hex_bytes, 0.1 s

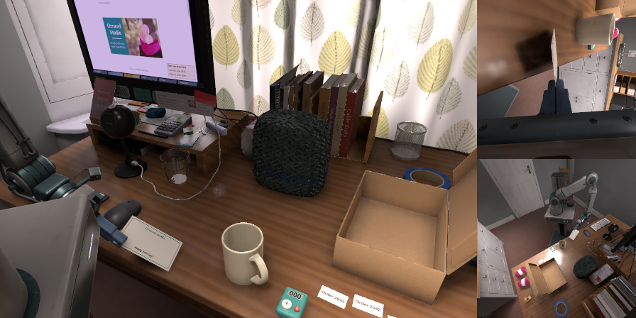R -265 458 457, 78 54 -31, 51 -84 -19, 0. Camera 524, -2 52 86, 100 4 0

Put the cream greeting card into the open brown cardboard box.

88E8E67AD80B8317DFFF0
